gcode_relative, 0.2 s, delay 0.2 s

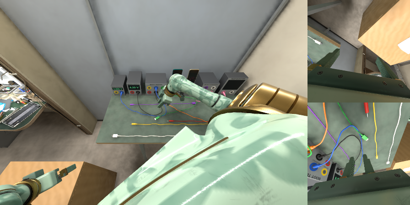R 393 -342 127, 28 29 -91, -72 69 -1, 26. L 373 239 144, 40 -9 -91, 19 98 -1, 110. Base. Head -40 51. Camera 96 -48 660, 48 -40 -78, -64 -77 0

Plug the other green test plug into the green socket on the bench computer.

T1 G91 G1 X-6.5 Y7.5 Z-8.3 A0.3 B0.3 C8.4 S25.7
